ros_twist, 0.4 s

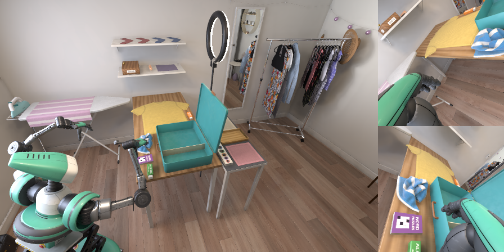R 589 -264 1015, 17 3 -98, 97 17 18, 96, tips 15 -12 123, 21 106 124, 4 106 125, -13 107 122, -28 104 102. L 571 211 1035, 9 0 -100, -100 1 -9, 96, tips 15 12 123, 21 -106 124, 4 -106 125, -13 -107 122, -28 -104 102. Base. Camera -176 -898 1895, 77 27 -58, 34 -94 2

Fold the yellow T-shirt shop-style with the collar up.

right_twist: {linear: {x: 0.000, y: 0.000, z: 0.000}, angular: {x: 0.00, y: 0.00, z: 0.00}}
right_gripper: {position: 0.096}
right_thumb: {thumb_x: 0.000, thumb_y: 0.000, thumb_z: 0.000}
right_index: {index_x: 0.000, index_y: 0.000, index_z: 0.000}
right_middle: {middle_x: 0.000, middle_y: 0.000, middle_z: 0.000}
right_ring: {ring_x: 0.000, ring_y: 0.000, ring_z: 0.000}
right_little: {little_x: 0.000, little_y: 0.000, little_z: 0.000}
left_twist: {linear: {x: 0.000, y: 0.000, z: 0.000}, angular: {x: 0.00, y: 0.00, z: 0.00}}
left_gripper: {position: 0.096}
left_thumb: {thumb_x: 0.000, thumb_y: 0.000, thumb_z: 0.000}
left_index: {index_x: 0.000, index_y: 0.000, index_z: 0.000}
left_middle: {middle_x: 0.000, middle_y: 0.000, middle_z: 0.000}
left_ring: {ring_x: 0.000, ring_y: 0.000, ring_z: 0.000}
left_little: {little_x: 0.000, little_y: 0.000, little_z: 0.000}
cmd_vel: {linear: {x: 0.073, y: 0.097}, angular: {z: -0.126}}
